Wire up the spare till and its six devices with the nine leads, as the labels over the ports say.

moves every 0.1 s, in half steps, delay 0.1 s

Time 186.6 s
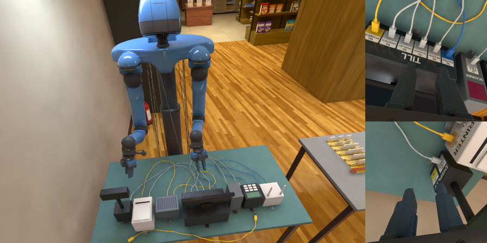C540 R409737415483596477559491420028e416722496 L521749428513590458595500530029e520726526

R487480507487532493500 L562472521498494498500
R487480507487532491500 L560470521498494498500
R487480507487532489500 L560472519498492498500
R487480507487532489500 L560474519498492500500
R489480507487532489500 L554476518498494500500
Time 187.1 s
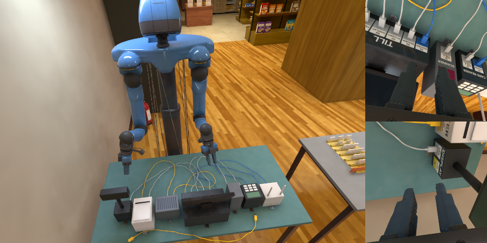C540 R405732416483594470531476408028e415723499 L538741434517589457593500536029e522726530

R489480507487530489500 L546478517498496498500
R491482505489526489500 L537482514498496498500
R492486503491522489500 L529486509
R494490503493516493500 L519490506500498500500
R496494502494508495500 L514494504
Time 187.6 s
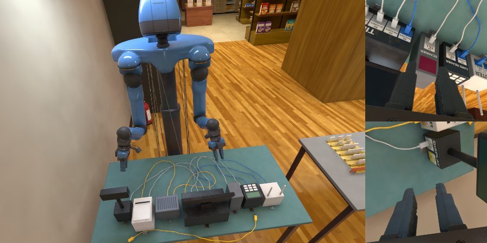C540 R403727418485592465506465406028e414723500 L548737437519588456592500539029e523726530

R500498500498504498500
R500500500
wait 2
R500502500 L500502500
R500514500e500514500 L500512502e500514500
R500530502e500532500 L500528502e500532500
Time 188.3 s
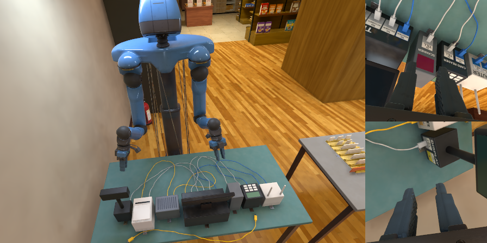C540 R402727418485592464501463407028e414723501 L550736438519588456592500540029e523726530

R500542502e500542502 L500542500e500542502
R500550500e499544506 L500552498e499542506
R500550498e499542506 L500550500e499542506
R500542500e500542502 L500542500e500540502
R500538502e500540500 L500538500e500540500
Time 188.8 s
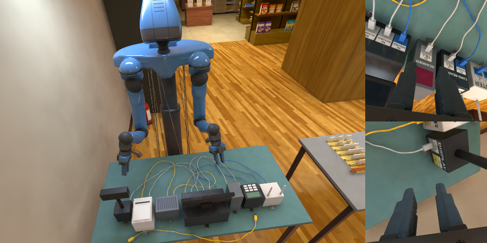C540 R402739418485592464501464407028e414734502 L550748438519588456592500540029e523737531

R500536500e500540498 L500536500e500540500
R500538500e500540500 L500538500e500540500
R500538500e500540500 L500538500e500540500
R500536500e500540498 L500536500e500540500
R500526500e499538492 L500526500e501540494
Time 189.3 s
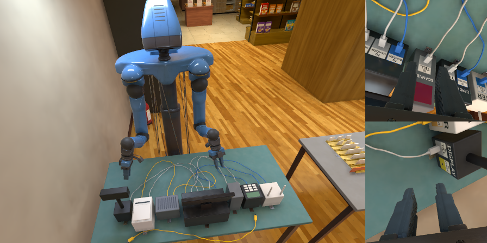C540 R402750418485592464501463407028e414745502 L550759438519588456592500540029e523748531

R500512500e499524492 L500512500e501526494
hold
hold
hold
hold
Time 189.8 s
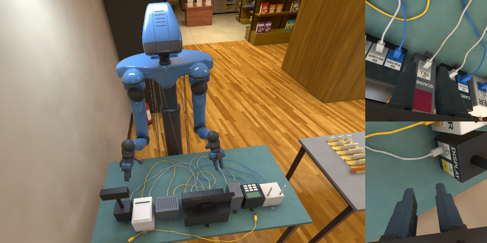C540 R402753418485592464501463407028e414750501 L550762438519588456592500540029e523753529

hold
B504503505
B512509514
B520517525
B526522531
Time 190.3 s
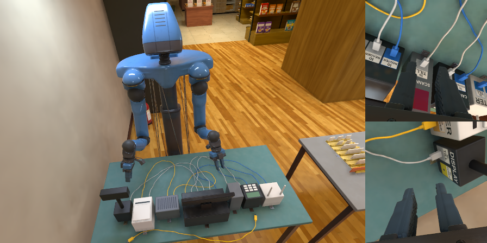C540 R406753416486592463502463407028e416750498 L553762438520588456591500541029e525753529

B528524534
B526522531
B519516524
B510508513
L490492508
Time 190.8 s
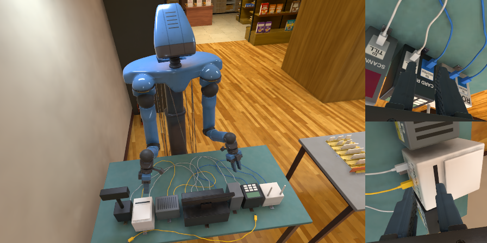C540 R437754396489592463513464408028e436750481 L581763435524588459586501551029e541753524

hold
hold
hold
hold
hold
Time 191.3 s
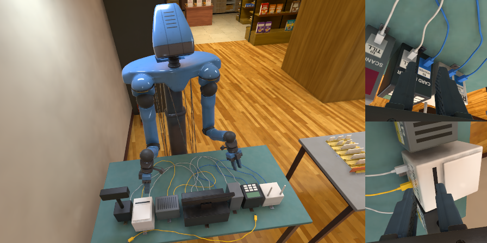C540 R436753397491592462514463408028e436750480 L580762437525588459585500552029e541753524

hold
hold
hold
hold
R506502485502500500500
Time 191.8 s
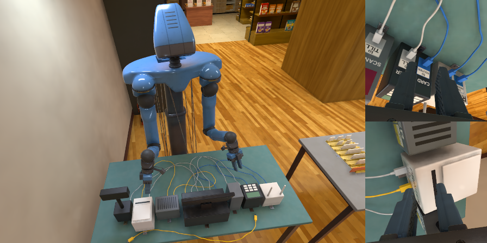C540 R437753396490592462514463408028e437750480 L580762437525588459585500552029e541753524

R510504468504500501500 L502504500
R516504446508500500500 L502504500
R520506431513500499500 L500504500
R525508418517502498500 L500504500
R529510412521502499500 L502506500
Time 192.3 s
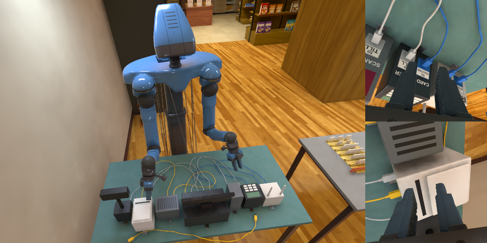C540 R440755385490594468514469406028e439746468 L581763437525588459585500552029e541753524

R528512414525502500500 L502506500
R527514418529502499500 L501506502
R527528433527502499500 L501506502500498500500
R530548448523502500500 L502506500
R531566469515500500500 L500504500
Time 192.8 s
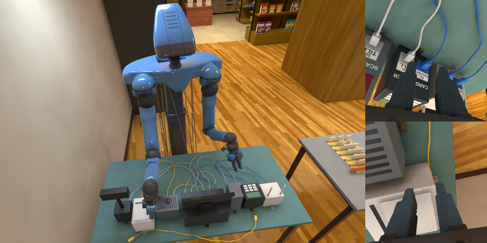C540 R448760363490599492511494401028e443728442 L581765437525588459585500553029e541753525

R528574488504500499500 L500504502
R522574502
R519564505 L501502502
R516548502
R510532501
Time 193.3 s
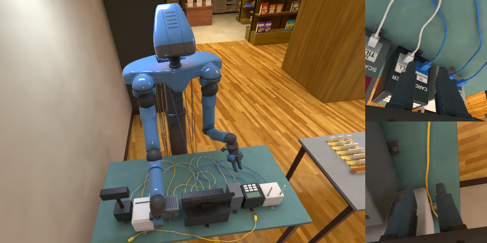C540 R455778359490600499511500401028e446724438 L581766437525588459585500553029e541753526

R504516501 L500500500
R502506500
hold
hold
R504506499500506500496
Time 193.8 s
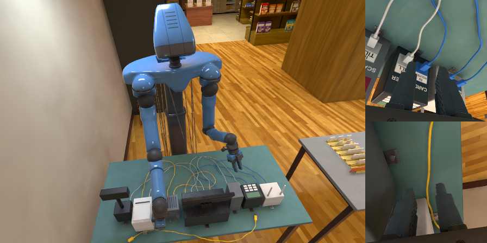C540 R456783359490600499511500401028e447724438 L581766437525588459585500553029e541753526

R509514498500512500500
R516524494500520500500
R523534491500526500500
R523540491500526500500
R518540492500522500500
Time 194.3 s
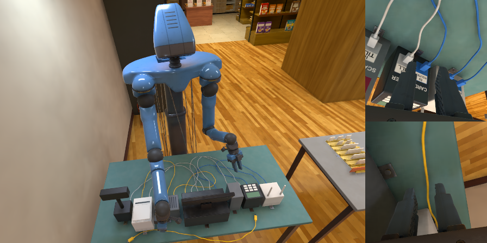C540 R460788358490600501496500400024e449720435 L581766437525588459585500553029e541753526

R511534497
R504526499
R500514500
R498502500
hold
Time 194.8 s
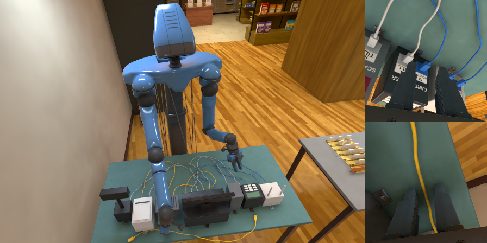C540 R462796357490599502487500401024e451713430 L581766437525588459585500553029e541753526

R500500502500502500476
hold
hold
hold
hold
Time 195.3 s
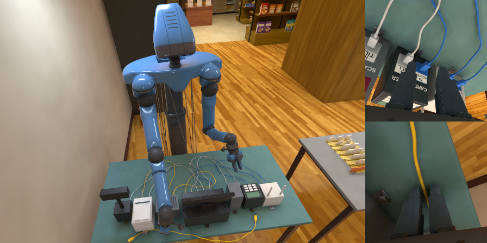C540 R462797357490599502486500401014e451713430 L581766437525588459585500553029e541753526

hold
hold
hold
R500482500
R500462500
R496440499
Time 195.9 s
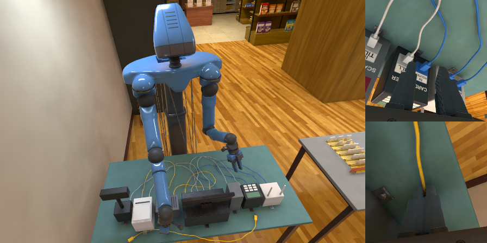C540 R462794357490600501486500401003e451715431 L581766437525588459585500553029e541753526

R493420496
R482406489
R471402484
R461406476500500500500
R456408470498500501500
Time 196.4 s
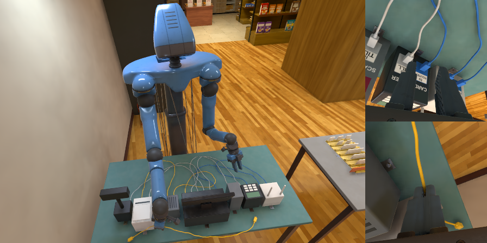C540 R458770354490600501486500401003e449717432 L581766437525588459585500553029e541753526

R461404474489500501500
R471400478481500503500
R483402485474500506500
R495404488467500506500
R498406491464500505500
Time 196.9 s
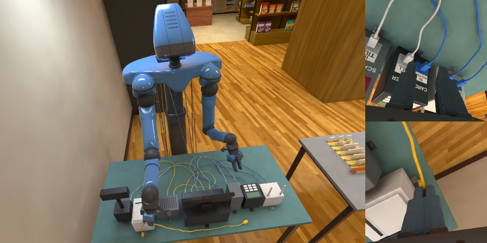C540 R449744348488598484486483402003e445715430 L581766437525588459585500553029e541753526

R500406492464500505500
R500402492466500506500
R498396491466500506500
R498392491468500504500
R500392494472500505500
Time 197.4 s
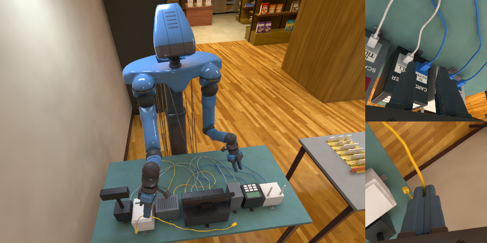C540 R449719345484588455488453413003e447718433 L581766437525588459585500553029e541753526

R499390496474500504500
R500388494474500504500
R500390494474500504500
R499390496476500504500
R499390498479500503500
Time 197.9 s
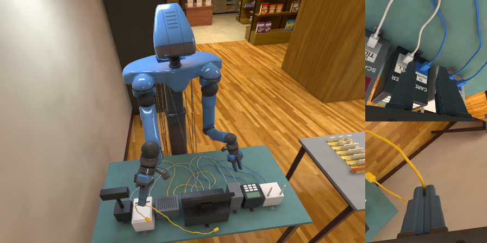C540 R449689344481573434490432427003e450710428 L581766437525588459585500553029e541753526

R499390498481500501500
R500390498483500502500
R500396498485500502500
R499408498485500502500
R499424498487500503500
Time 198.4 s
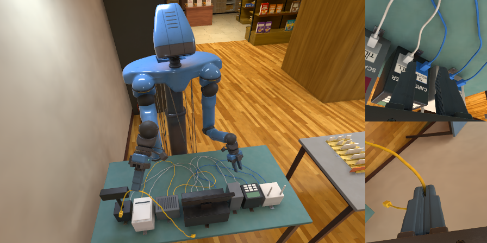C540 R449656343480559422492419441003e453696421 L581766437525588459585500553029e541753526

R500446500491500502500
R500468500494500500500
R498486500
R498494500
R500498500
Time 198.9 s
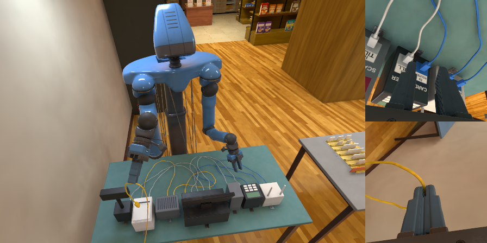C540 R449646343479554418493416447003e454689419 L581766437525588459585500553029e541753526

hold
hold
hold
hold
R500496500 L500496500
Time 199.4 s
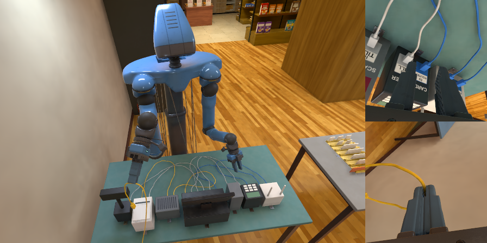C540 R449645343479554418493416447003e455688419 L581766437525588459585500553029e541753526

R500484500e500484500 L500484500e500484500
R500470502e500470500 L500470500e500468502
R499458504e500460500 L500460502e500460502
R500450502e500452498 L500452502e501460496
R500450502e500450498 L500450502e501460496
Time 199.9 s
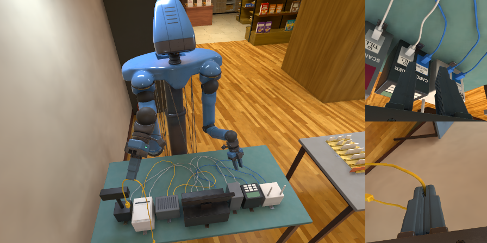C540 R449638343479554418493416447003e455682419 L581759437525588459585500553029e541747526

R500454500e500454498 L500454500e500460498
R500458500e500458500 L500458500e500460500
R500460500e502460500 L500460500e500460500
R500460500e502460500 L500460500e500460500
R500460502e500460500 L500460500e500460502
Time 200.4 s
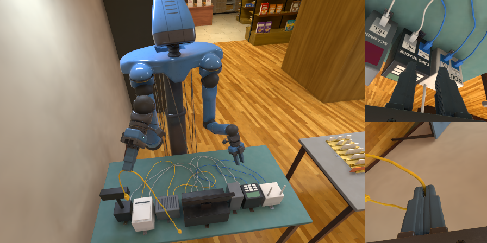C540 R449626342479554418493416446003e455670418 L581747437525588459585500553029e541736525

R500458502e500460500 L500460500e500460500
R500462502e500462500 L500462502e500460502
R500460500e500460500 L500460502e500460502
R500462500e502460500 L500460500e500460502
R500466500e501464502 L500466500e499460504
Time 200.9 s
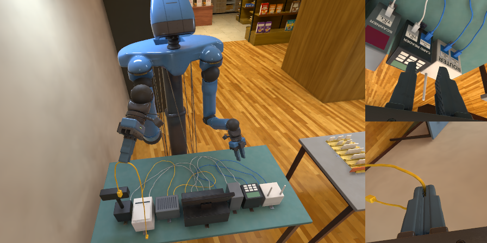C540 R449615343479554418493416446003e455659418 L581735437525588459585500553029e541725525

R500476502e499474504 L500476500e496464507
R500488502
hold
L500498500
hold
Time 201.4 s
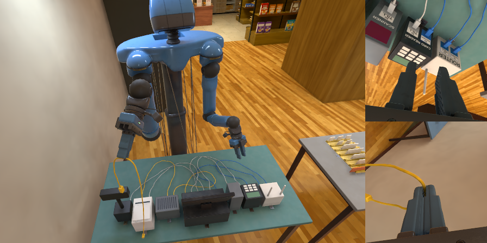C540 R449611343479554418493416447003e454654419 L581732437525588460585500553029e541718526

hold
hold
hold
hold
hold
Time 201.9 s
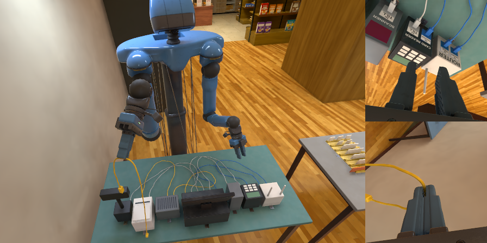C540 R449611343479554418493416447003e454654419 L581731437525588459585500553029e541718526

hold
hold
hold
hold
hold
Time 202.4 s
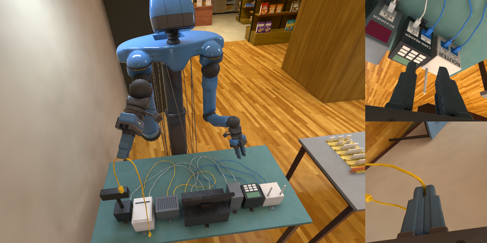C540 R449611343479554418493416447003e454653419 L581731437525588459585500553029e541718526

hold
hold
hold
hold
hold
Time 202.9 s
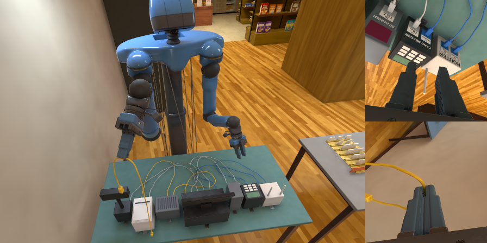C540 R449611343479554418493416447003e454653419 L581731437525588459585500553029e541718526

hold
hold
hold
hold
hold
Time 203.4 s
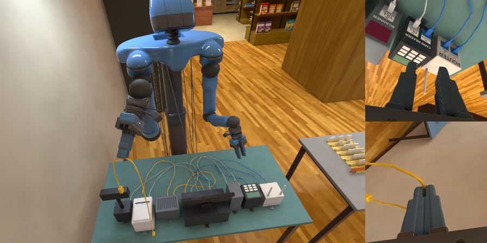C540 R449611343479554418493416447003e454653419 L581731437525588459585500553029e541718526

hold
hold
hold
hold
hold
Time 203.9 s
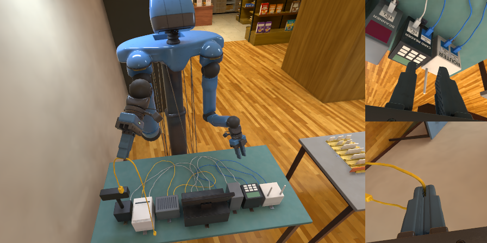C540 R449611343479554418493416447003e454653419 L581731437525588459585500553029e541718526

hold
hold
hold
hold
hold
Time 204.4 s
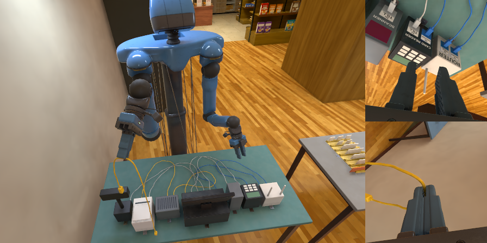C540 R449611343479554418493416447003e454653419 L581731437525588459585500553029e541718526

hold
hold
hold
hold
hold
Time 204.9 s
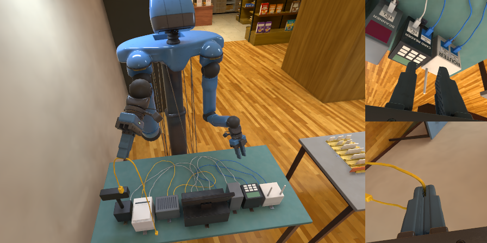C540 R449611343479554418493416447003e454653419 L581731437525588459585500553029e541718526

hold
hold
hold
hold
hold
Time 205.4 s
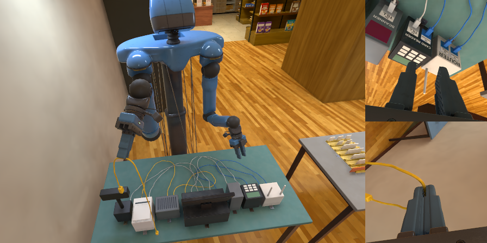C540 R449611343479554418493416447003e454653419 L581731437525588459585500553029e541718526

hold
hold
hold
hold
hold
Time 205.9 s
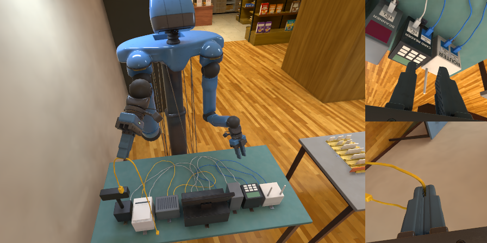C540 R449611343479554418493416447003e454653419 L581731437525588459585500553029e541718526

B499501499
B495507494
B487515486
B479524478
B474530473
B473532470
